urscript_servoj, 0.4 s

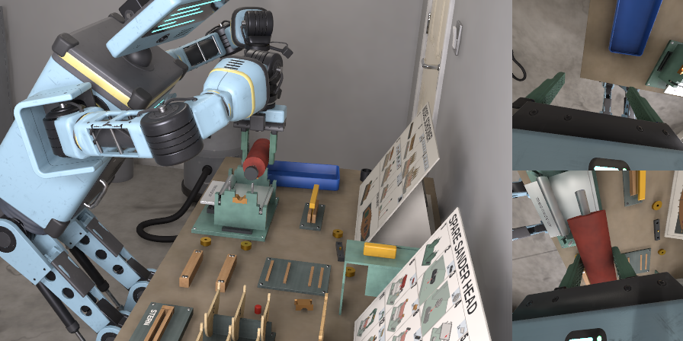R joints 138 35 -83 105 106 -102 -18, 475 -139 195, 1 0 -100, 100 2 1, 50. L joints 140 63 -77 125 -66 108 -113, 386 281 211, 0 0 -100, 0 -100 0, 110. Torso joints 321. Base. Camera 713 -1554 752, -16 91 -38, 98 19 4
servoj([2.4018, 0.6049, -1.4399, 1.8346, 1.8494, -1.7760, -0.3178]) # right
rq_move(140) # right
servoj([2.4498, 1.0986, -1.3517, 2.1793, -1.1595, 1.8815, -1.9792]) # left
rq_move(0) # left
set_torso([0.321])
set_base([0.000, 0.000, 0.0000])

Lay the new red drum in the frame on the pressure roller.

servoj([2.3802, 0.4345, -1.4680, 1.8961, 1.8374, -1.6804, -0.1085]) # right
rq_move(166) # right
servoj([2.4499, 1.0986, -1.3514, 2.1806, -1.1592, 1.8807, -1.9778]) # left
